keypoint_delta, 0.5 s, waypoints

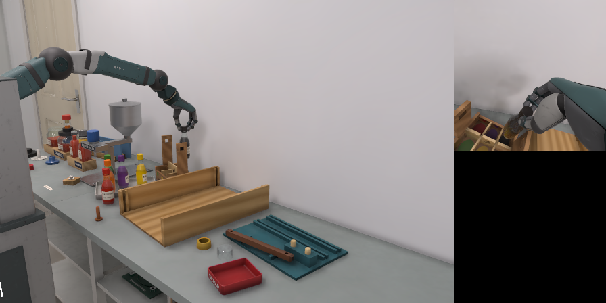R -174 310 1517, -10 97 24, 92 0 39, 17, tips 15 29 124, 23 62 125, 6 61 125. Base. Camera 555, 0 26 97, 100 0 0

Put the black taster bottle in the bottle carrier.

R499557496516502501489502490t500512497i499495498m500493497 B500500500
